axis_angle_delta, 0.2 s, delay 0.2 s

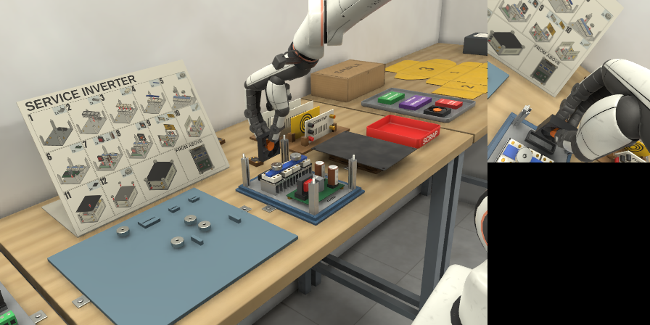R 626 -184 119, 5 0 -100, 99 -12 5, 9, tips 21 50 176, 34 80 178, 9 81 177, -15 60 80, -31 59 72. Base. Camera 9 607 512, 60 -68 -42, -77 -63 -7

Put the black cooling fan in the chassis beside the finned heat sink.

position: 0.1 -0.4 -2.8; rotation: -0.42 -0.62 0.66 0.8; gripper: 0.0; thumb: 0.2 2.4 -0.9; index: -0.3 -1.2 -0.4; middle: -0.1 -1.1 -0.5; ring: 0.0 0.0 0.0; little: 0.1 0.0 0.0
base: 0.0 0.0 0.0
